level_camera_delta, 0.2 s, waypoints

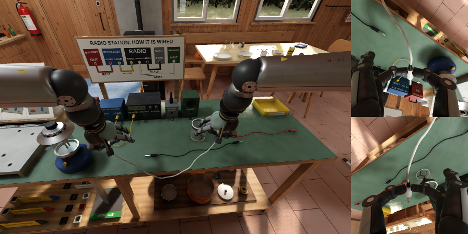R 169 444 423, 0 95 30, -94 -10 32, 7, tips 0 -15 129, 23 79 145, 0 10 131, -23 77 145. L -250 447 373, -9 95 31, -86 9 -51, 7, tips 0 14 129, 23 -80 145, 0 -10 130, -23 -78 145. Base. Camera 615, 0 64 77, 100 0 0

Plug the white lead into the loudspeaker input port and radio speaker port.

R475464491505461498493t500516489i500500500m500476482r500501500 L518466499503542501493t500484489i500500500m500524483r500500500 B500500500
